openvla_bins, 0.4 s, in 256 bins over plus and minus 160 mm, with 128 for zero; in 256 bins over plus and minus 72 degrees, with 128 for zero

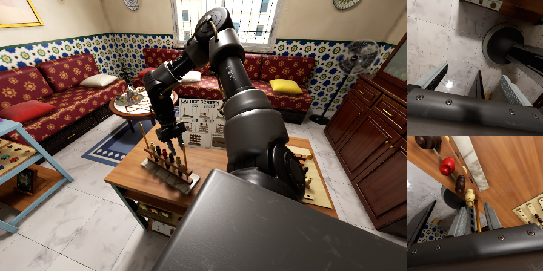R -111 64 636, 21 87 44, 72 -44 53, 36. L -329 284 228, 0 77 64, 96 17 -20, 110. Base. Head -62 40. Camera 1443, 0 -77 -64

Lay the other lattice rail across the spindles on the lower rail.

187 101 151 131 121 126 89 128 128 128 128 128 128 255 128 128 128 128 128
